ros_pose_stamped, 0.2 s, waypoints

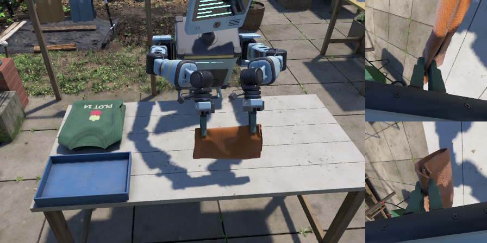R 762 -92 1026, 57 0 -82, -82 -2 -57, 9. L 760 104 1029, 58 -1 -81, -81 -1 -58, 9. Base. Camera 1648 -233 1798, -78 5 -63, 7 100 0
right_pose: {position: {x: 0.7624, y: -0.0923, z: 1.0261}, orientation: {x: -0.681, y: 0.668, z: -0.212, w: 0.211}}
right_gripper: {position: 0.0094}
left_pose: {position: {x: 0.7599, y: 0.1035, z: 1.0293}, orientation: {x: -0.677, y: 0.669, z: -0.222, w: 0.213}}
left_gripper: {position: 0.0088}
base: {forward: 0.0000, left: 0.0000, turn_left: 0.000}

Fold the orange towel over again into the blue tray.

right_pose: {position: {x: 0.7622, y: -0.0930, z: 1.0263}, orientation: {x: -0.685, y: 0.666, z: -0.208, w: 0.210}}
right_gripper: {position: 0.0064}
left_pose: {position: {x: 0.7599, y: 0.1032, z: 1.0293}, orientation: {x: -0.680, y: 0.667, z: -0.217, w: 0.214}}
left_gripper: {position: 0.0047}
base: {forward: 0.0011, left: -0.0071, turn_left: 0.000}
